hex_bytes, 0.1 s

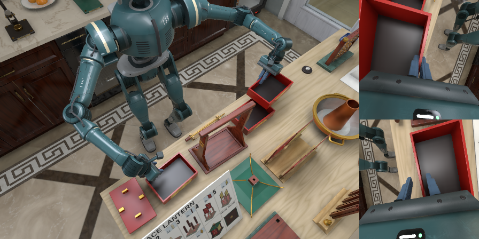R -106 986 346, 33 90 29, 65 1 -76, 36. L 414 939 800, -30 91 -27, -67 0 75, 6. Base. Camera 1064, -1 86 52, 100 1 0

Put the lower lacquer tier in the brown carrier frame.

800800800800800800AC690083887D7D3812839FFF800800800
